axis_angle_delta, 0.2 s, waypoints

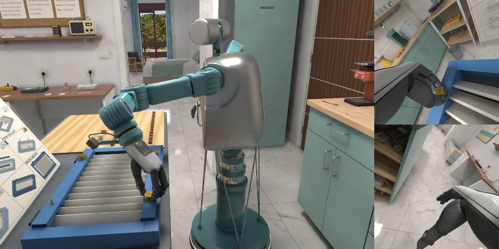R 261 -394 795, -8 0 -100, 100 0 -8, 96, tips 15 -12 123, 21 106 124, 4 106 125. L 127 751 949, 0 0 -100, 96 -28 0, 21, tips 15 -27 125, 21 -64 126, 4 -62 126. Base. Camera -139 1286 1340, 27 -90 -33, -96 -28 -2

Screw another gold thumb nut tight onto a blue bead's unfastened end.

right position: 0.0 0.0 0.0
left position: 0.2 -0.1 0.0; rotation: -0.01 -0.03 -1.00 20.5; gripper: 0.4; thumb: 0.1 -1.4 -0.4; index: 0.0 0.8 -0.3; middle: 0.0 0.4 -0.2
base: 0.0 0.0 0.0
